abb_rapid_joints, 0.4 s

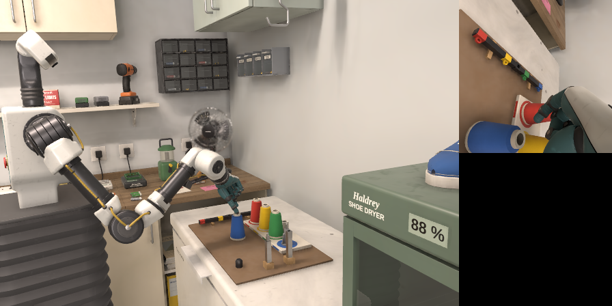R joints 26 17 105 35 -87 -57, 564 -270 113, 38 -23 -90, 51 86 0, 36, tips 15 11 124, 15 82 126, 7 43 74, -10 40 66, -21 39 60. Torso joints 381. Base. Camera -88 -1364 545, 49 85 -19, 86 -51 -4
MoveAbsJ [26.4,16.5,104.6,35.5,-87.3,-57.4], vmax, fine, tool0;
g_MoveTo 36.1;
Set_thumb [15.2,11.4,124.3];
Set_index [15.0,82.0,125.7];
Set_middle [6.6,43.1,73.9];
Set_ring [-10.0,40.0,66.0];
Set_little [-21.0,38.8,59.7];
Set_torso [381.0];
Set_base [0.0,0.0,0.0];

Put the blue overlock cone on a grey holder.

MoveAbsJ [24.9,16.0,102.7,35.1,-84.5,-59.2], vmax, fine, tool0;
g_MoveTo 30.7;
Set_thumb [15.2,17.5,124.3];
Set_index [15.0,76.9,125.7];
Set_middle [6.6,43.1,74.0];
Set_ring [-10.1,40.1,65.4];
Set_little [-21.0,38.8,58.7];
Set_base [0.0,-0.1,0.0];
